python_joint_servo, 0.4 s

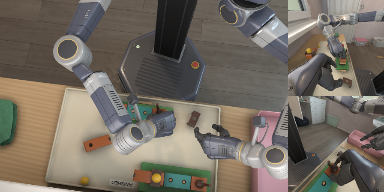R joints -4 82 -83 46 122 -94 -60, 424 87 126, -34 -19 -92, -48 88 0, 18, tips 15 23 124, 15 69 126, 6 44 74, -10 40 66, -21 39 59. L joints 62 81 -79 74 129 -93 -32, 434 242 191, -51 -30 -80, -50 87 0, 25, tips 15 -19 124, 15 -75 126, 6 -43 74, -10 -40 66, -21 -39 60. Torso joints 455. Base. Camera 645 103 1053, -27 -9 -96, -33 94 0
right.servo_j([-0.073, 1.435, -1.451, 0.797, 2.128, -1.642, -1.052])
right.gripper.move(0.018)
right.move_thumb(0.015, 0.023, 0.124)
right.move_index(0.015, 0.069, 0.126)
right.move_middle(0.006, 0.044, 0.074)
right.move_ring(-0.010, 0.040, 0.066)
right.move_little(-0.021, 0.039, 0.059)
left.servo_j([1.076, 1.415, -1.381, 1.285, 2.244, -1.629, -0.561])
left.gripper.move(0.025)
left.move_thumb(0.015, -0.019, 0.124)
left.move_index(0.015, -0.075, 0.126)
left.move_middle(0.006, -0.043, 0.074)
left.move_ring(-0.010, -0.040, 0.066)
left.move_little(-0.021, -0.039, 0.060)
torso.move(0.455)
base.move(0.000, 0.000, 0.000)

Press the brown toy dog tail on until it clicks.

right.servo_j([-0.071, 1.435, -1.451, 0.798, 2.127, -1.641, -1.052])
right.gripper.move(0.010)
right.move_thumb(0.015, 0.029, 0.124)
right.move_index(0.015, 0.066, 0.125)
right.move_middle(0.006, 0.044, 0.073)
left.move_index(0.015, -0.074, 0.126)
